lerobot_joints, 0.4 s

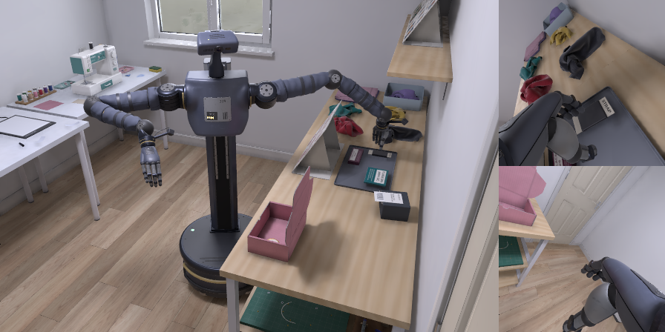R joints 77 82 -87 140 41 -53 59, 449 -245 189, 20 5 -98, 94 26 21, 90, tips 15 -6 125, 21 100 125, 4 99 125, -13 99 122, -28 100 105. L joints 45 107 -111 53 112 -57 103, -12 844 78, 10 -6 -99, 93 -35 11, 63, tips 15 -8 124, 21 -85 125, 4 -86 125, -12 -86 121, -28 -88 109. Torso joints 661. Base. Camera 1925 80 1085, -87 3 -50, 4 100 -1
{"right_j1.pos": 77.1, "right_j2.pos": 81.8, "right_j3.pos": -87.0, "right_j4.pos": 139.7, "right_j5.pos": 40.8, "right_j6.pos": -52.7, "right_j7.pos": 58.7, "right_grip.pos": 94, "right_thumb_x.pos": 14.8, "right_thumb_y.pos": -5.9, "right_thumb_z.pos": 124.6, "right_index_x.pos": 21.2, "right_index_y.pos": 99.5, "right_index_z.pos": 125.3, "right_middle_x.pos": 3.6, "right_middle_y.pos": 99.2, "right_middle_z.pos": 125.2, "right_ring_x.pos": -12.5, "right_ring_y.pos": 99.4, "right_ring_z.pos": 121.7, "right_little_x.pos": -27.7, "right_little_y.pos": 99.6, "right_little_z.pos": 104.8, "left_j1.pos": 45.3, "left_j2.pos": 106.6, "left_j3.pos": -110.8, "left_j4.pos": 52.8, "left_j5.pos": 111.7, "left_j6.pos": -57.1, "left_j7.pos": 103.3, "left_grip.pos": 65, "left_thumb_x.pos": 14.6, "left_thumb_y.pos": -7.6, "left_thumb_z.pos": 124.5, "left_index_x.pos": 21.3, "left_index_y.pos": -84.8, "left_index_z.pos": 125.2, "left_middle_x.pos": 3.8, "left_middle_y.pos": -85.6, "left_middle_z.pos": 125.0, "left_ring_x.pos": -12.4, "left_ring_y.pos": -85.8, "left_ring_z.pos": 121.2, "left_little_x.pos": -27.9, "left_little_y.pos": -87.9, "left_little_z.pos": 109.0, "t1.pos": 660.9, "forward.pos": 0.0, "left.pos": 0.0, "turn_left.pos": 0.0}

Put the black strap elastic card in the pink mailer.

{"right_j1.pos": 77.0, "right_j2.pos": 81.8, "right_j3.pos": -87.0, "right_j4.pos": 139.6, "right_j5.pos": 40.6, "right_j6.pos": -52.7, "right_j7.pos": 58.8, "right_grip.pos": 94, "right_thumb_x.pos": 14.9, "right_thumb_y.pos": -5.8, "right_thumb_z.pos": 124.7, "right_index_x.pos": 21.2, "right_index_y.pos": 99.6, "right_index_z.pos": 125.2, "right_middle_x.pos": 3.7, "right_middle_y.pos": 99.3, "right_middle_z.pos": 125.2, "right_ring_x.pos": -12.5, "right_ring_y.pos": 99.6, "right_ring_z.pos": 121.7, "right_little_x.pos": -28.3, "right_little_y.pos": 99.7, "right_little_z.pos": 104.6, "left_j1.pos": 36.4, "left_j2.pos": 102.7, "left_j3.pos": -114.5, "left_j4.pos": 51.2, "left_j5.pos": 115.2, "left_j6.pos": -48.8, "left_j7.pos": 103.8, "left_grip.pos": 65, "left_thumb_x.pos": 14.6, "left_thumb_y.pos": -7.7, "left_thumb_z.pos": 124.5, "left_index_x.pos": 21.3, "left_index_y.pos": -85.0, "left_index_z.pos": 125.2, "left_middle_x.pos": 3.7, "left_middle_y.pos": -85.8, "left_middle_z.pos": 125.1, "left_ring_x.pos": -12.4, "left_ring_y.pos": -86.0, "left_ring_z.pos": 121.3, "left_little_x.pos": -27.9, "left_little_y.pos": -88.0, "left_little_z.pos": 108.9, "t1.pos": 661.7, "forward.pos": 0.0, "left.pos": 0.0, "turn_left.pos": 0.0}
